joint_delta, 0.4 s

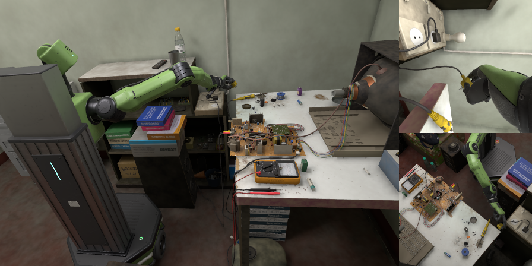R joints -39 116 75 -21 72, 574 -693 816, 27 -80 -53, 96 19 19, 26, tips 25 67 106, 20 114 121, 2 104 126, -10 43 56. Torso joints 407. Camera -804 -710 1380, 83 16 -53, 12 -99 -10

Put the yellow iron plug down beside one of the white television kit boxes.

R551487461666579485t502521475i502481506m501481500r500500500
